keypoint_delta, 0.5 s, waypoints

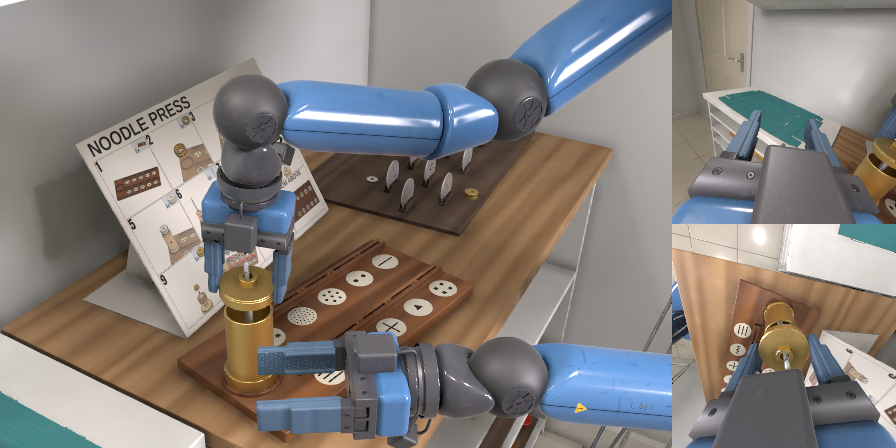R -96 506 731, -6 99 8, -99 -8 15, 67. L -54 479 525, -100 0 -8, -8 0 100, 63. Base. Camera 670, 1 50 86, 100 -1 0

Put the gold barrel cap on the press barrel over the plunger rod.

R500511498490498521511503482 L500500500 B500500500
